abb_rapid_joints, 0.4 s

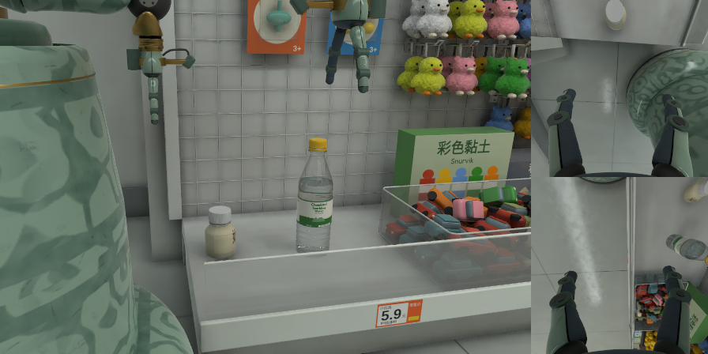R joints 89 11 -97 89 68 -79 -9, 422 44 339, 0 0 -100, 0 100 0, 83, tips 0 -49 96, 0 49 97. L joints -23 23 18 127 29 -87 90, 204 293 266, 0 0 -100, 0 -100 0, 83, tips 0 50 96, 0 -49 97. Torso joints 33. Camera 210 -453 382, 22 93 -29, 97 -23 2
T_ROB_R: MoveAbsJ [88.9,11.1,-96.8,88.9,68.4,-79.2,-8.8], vmax, fine, tool0;
T_ROB_R: g_MoveTo 83.2;
T_ROB_R: Set_thumb [0.0,-49.5,96.5];
T_ROB_R: Set_index [0.0,49.0,96.9];
T_ROB_L: MoveAbsJ [-23.4,22.6,18.3,127.2,28.8,-86.7,90.1], vmax, fine, tool0;
T_ROB_L: g_MoveTo 83.2;
T_ROB_L: Set_thumb [0.0,49.7,96.4];
T_ROB_L: Set_index [0.0,-49.4,96.7];
Set_torso [33.0];

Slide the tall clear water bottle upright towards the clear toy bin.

T_ROB_R: MoveAbsJ [84.1,11.5,-89.5,90.0,63.1,-85.2,-10.5], vmax, fine, tool0;
T_ROB_L: MoveAbsJ [-22.1,18.5,20.7,128.0,27.3,-88.8,86.1], vmax, fine, tool0;
Set_torso [21.2];
